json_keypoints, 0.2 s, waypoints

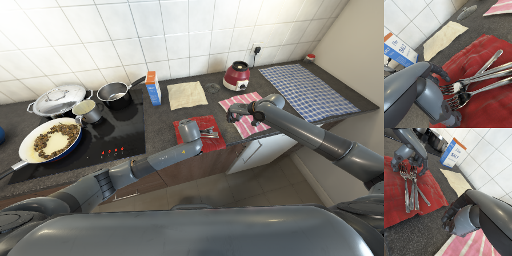R 546 -226 972, 6 6 -100, 70 71 8, 0, tips 16 43 123, 24 53 125, 6 52 125, -13 51 121. L 506 3 915, 1 0 -100, -98 -20 -1, 46, tips 17 -4 122, 27 -88 123, 6 -43 74, -13 -40 67. Base. Head -2 55. Camera 122 -3 1520, 57 -2 -82, -3 -100 0
{"right": {"points": [539.4, -233.2, 1091.6, 539.2, -233.2, 971.2, 553.1, -218.9, 972.8], "thumb": [15.6, 42.8, 122.9], "index": [24.0, 53.3, 124.7], "middle": [5.6, 52.0, 125.1], "ring": [-13.0, 51.3, 120.9]}, "left": {"points": [505.3, 3.0, 1034.9, 474.1, -3.6, 914.7, 538.4, 9.4, 915.2], "thumb": [16.6, -3.8, 121.6], "index": [27.4, -88.4, 122.9], "middle": [5.6, -43.5, 74.4], "ring": [-13.1, -40.2, 66.5]}, "base": [0.0, 0.0, 0.000], "head": [-0.033, 0.961]}

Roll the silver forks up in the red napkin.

{"right": {"points": [539.4, -233.2, 1091.6, 539.0, -233.3, 971.2, 553.2, -218.7, 972.9], "thumb": [15.7, 44.1, 122.3], "index": [24.1, 50.5, 123.7], "middle": [5.6, 50.0, 124.1], "ring": [-12.6, 51.4, 120.9]}, "left": {"points": [505.2, 3.0, 1035.1, 474.3, -3.6, 914.9, 538.1, 9.4, 915.4], "thumb": [16.8, -3.8, 121.6], "index": [27.3, -87.9, 122.6], "middle": [5.6, -43.5, 74.5], "ring": [-13.1, -40.2, 66.7]}, "base": [-0.1, 0.0, 0.000]}
